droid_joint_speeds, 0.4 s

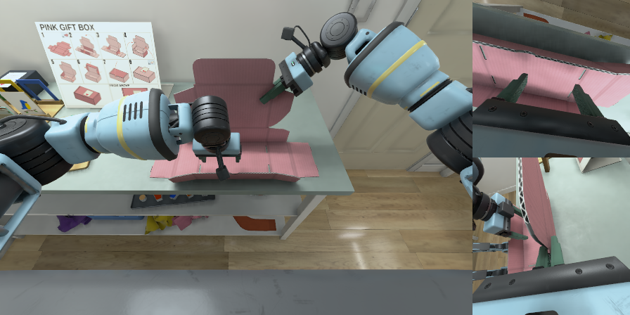R joints 110 27 -72 63 116 -76 -57, 634 -81 982, -4 71 -70, 100 1 -5, 2. L joints 106 22 -87 104 62 -89 82, 513 46 858, 29 -1 -96, 0 100 -1, 90. Torso joints 390. Base. Head 0 53. Camera 194 0 1284, 60 0 -80, 0 -100 0

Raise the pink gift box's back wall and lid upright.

[0.00, 0.00, 0.00, 0.00, 0.00, 0.00, 0.00, 1.00, 0.03, 0.38, 0.24, 0.44, 0.22, 0.01, 0.03, 0.58, 0.002, 0.000, 0.000, 0.000, 0.00, 0.00]
